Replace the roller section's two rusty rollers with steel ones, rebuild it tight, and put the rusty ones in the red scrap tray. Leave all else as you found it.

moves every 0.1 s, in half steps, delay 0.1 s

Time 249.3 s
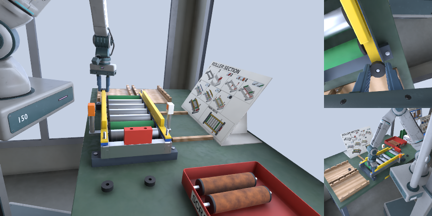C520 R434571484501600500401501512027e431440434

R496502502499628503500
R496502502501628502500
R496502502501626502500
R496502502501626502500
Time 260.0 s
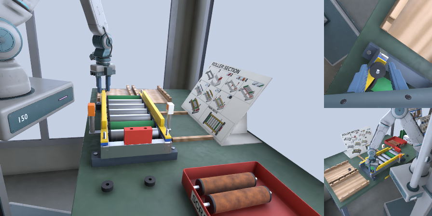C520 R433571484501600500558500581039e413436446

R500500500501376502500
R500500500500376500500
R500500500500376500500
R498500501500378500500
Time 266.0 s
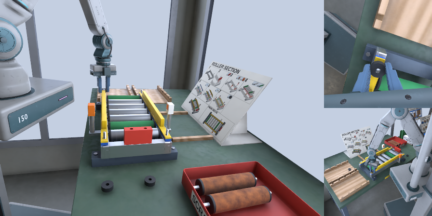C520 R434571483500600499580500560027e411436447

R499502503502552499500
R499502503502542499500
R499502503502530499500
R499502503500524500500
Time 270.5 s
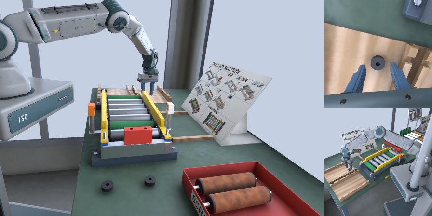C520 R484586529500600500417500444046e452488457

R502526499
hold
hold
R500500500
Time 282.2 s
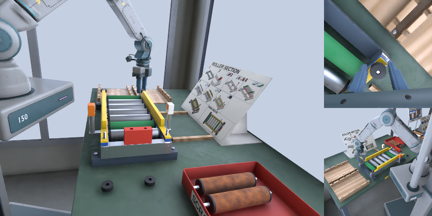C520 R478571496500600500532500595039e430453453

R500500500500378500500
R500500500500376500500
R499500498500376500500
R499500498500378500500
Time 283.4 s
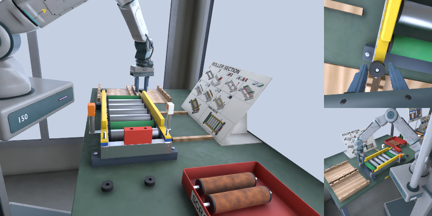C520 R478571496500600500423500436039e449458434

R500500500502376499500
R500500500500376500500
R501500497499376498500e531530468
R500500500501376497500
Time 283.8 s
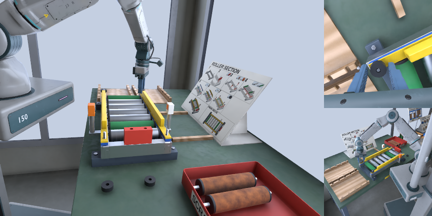C520 R478571496500600500499500400039e455462428

R500500500502378499500
R500498500500380500500
R500500500500392500500
R500500500500410500483
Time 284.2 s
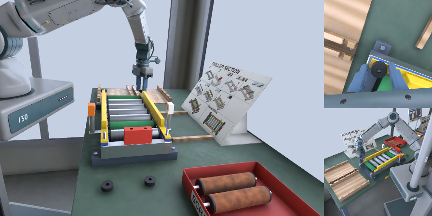C520 R478571496500600500574500433039e461469422

R499500498502444499500
R496500502502476499500
hold
R496500502500500500493
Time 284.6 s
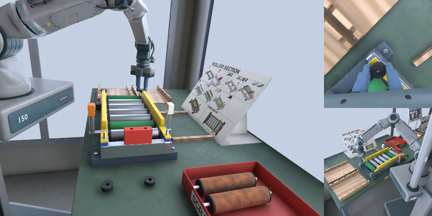C520 R478571496501600500592500462028e463471420

R496500502500500500504
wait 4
R496500502501550502500
R496500502499598503500
R496500502499624503500
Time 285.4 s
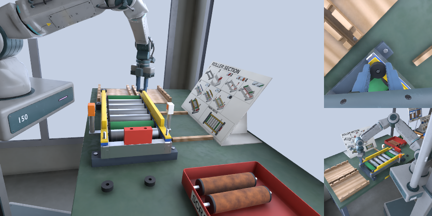C520 R478571496500600500588500453028e462471420

R496500502499624503500
R496500502501626502500e478474524
R496500502501626502500
R496500502501626502500
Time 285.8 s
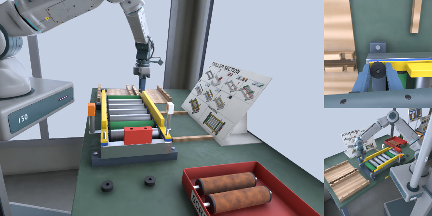C520 R478571496500600500522500403028e458465425

R496500502499626503500
R496500502499626503500
R498500501500626500500
R498500501500626500504
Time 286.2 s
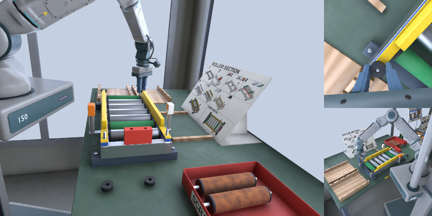C520 R478571496500600500440500420027e452460431

R497500499499624503500
R497500499501624502500
R497502499499624503500
R496502497499624503500
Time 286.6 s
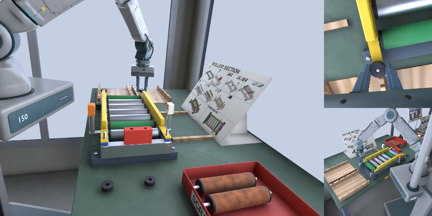C520 R478571497500600500400500494027e446456437

R496502497499624503500
R495502498499624503500
R495502498499626503500
R495502498499626503500
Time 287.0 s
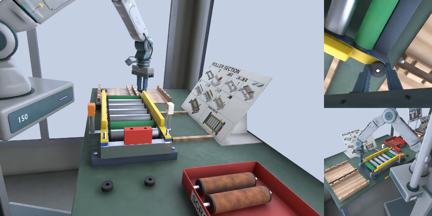C520 R479571497501600500424500565027e439453444

R495502498501624502500
R495502498501624502500
R496502500501624502500
R496502500501624502500e474502525
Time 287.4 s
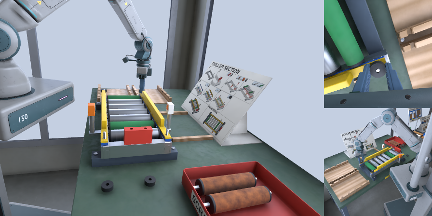C520 R479571496501600500511500599027e433453451

R496502500501624502500
R496502502503624501500
R496502502503624501500
R496502502503624501500
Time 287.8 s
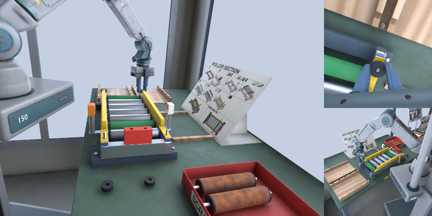C520 R478571496500600499577500564027e427453457

R496502502502624499500
R499502503502624499500
R499502503502622499500
R499502503502610499500
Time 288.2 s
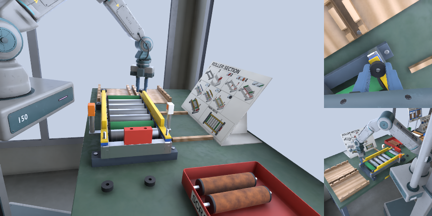C520 R478571496500600500596500473027e421455463

R501502502502590499514
R501502502500554500512
R500502500500522500500
hold
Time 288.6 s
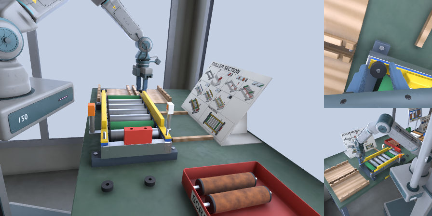C520 R478571497500600500564500423041e416457468

hold
hold
R500500500500452500500
R500500500500404500500
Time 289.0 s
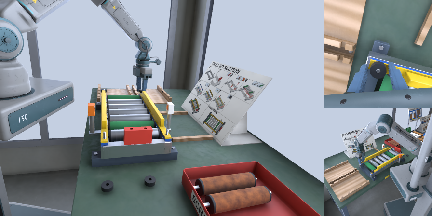C520 R478571496500600500561500421039e416457468

R502498499500378500500
R500498500500376500500
R500498500500376500500
R500500500500376500500
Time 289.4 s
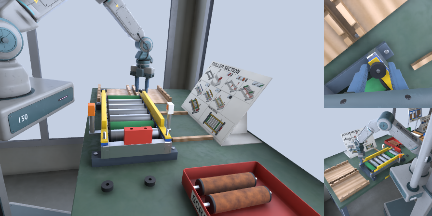C520 R478571496500600500598500483039e421455463

R500500500500376500500
R498500501500376500500
R500500500500378500500
R500498500500378500500
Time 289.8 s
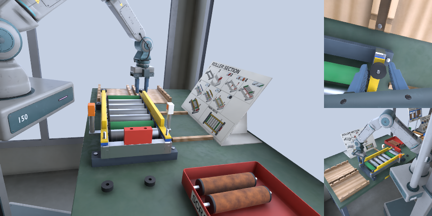C520 R478571496500600500577500564039e428453456

R500498500500376500500
R498500501500376500500
R499500498500376500500
R499500498500378500500
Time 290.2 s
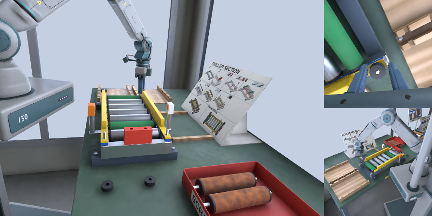C520 R478571497500600500501500600039e434453450

R500500500500378500500
R500500500500376500500
R500500500500376500500
R499500498500376500500
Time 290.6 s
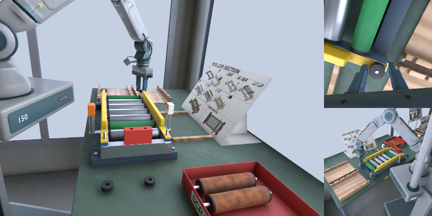C520 R478571497500600500424500565039e440454443

R500500500500378500500
R500500500500378500500
R500500500502378499500
R500498500502376499500
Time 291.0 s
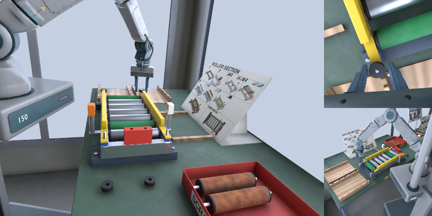C520 R478571496500600500401500485039e447457437

R499498498500376500500
R500500500499376498500
R500500500501376497500
R498500501502376499500
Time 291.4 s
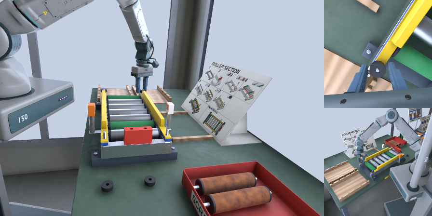C520 R478571496500600500448500415039e453460431

R500500500500378500500
R500500500500378500500
R500500500502376499500
R499500498502378499500
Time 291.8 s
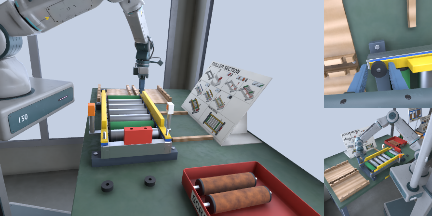C520 R478571496500600500530500405039e458466425

R499500498502392499500e524530475
R500500500500410500483
R500500500500444500500
R496500502500476500500
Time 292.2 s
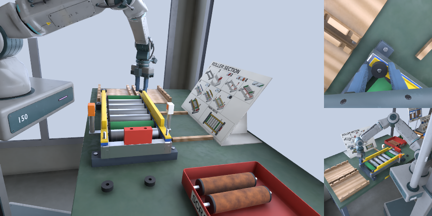C520 R478571496500600500588500452029e463471420

hold
R496500502500500500493
hold
hold
R496500502500550500500
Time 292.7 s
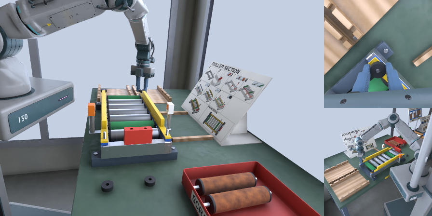C520 R478571496500600500593500462028e463472420

R496502502501598502500
R496502502501624502500
R496502502501624502500
R496502502499626503500e478474524
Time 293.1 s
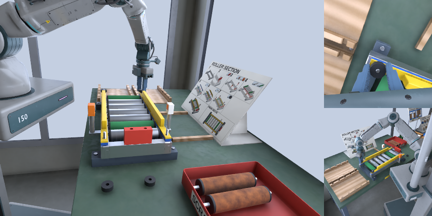C520 R478571496500600500561500421028e460468423

R496502502499626503500
R496502502499626503500
R496502502501626502500
R496502502501628502500
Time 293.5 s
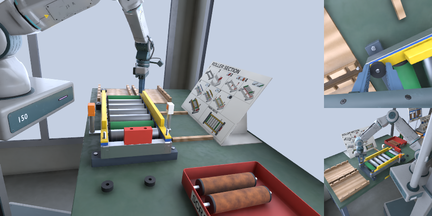C520 R478571496500600500480500402028e456462428

R496502502499628503500
R496502502499626503500
R496502502499626503504
R496502502498626501500
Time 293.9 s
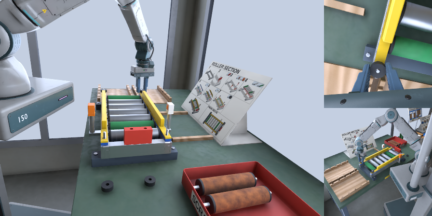C520 R478571496500600500412500452028e450458434

R497502499498626501500
R496502500501626502500
R496502500501628502500
R496502500499628503500
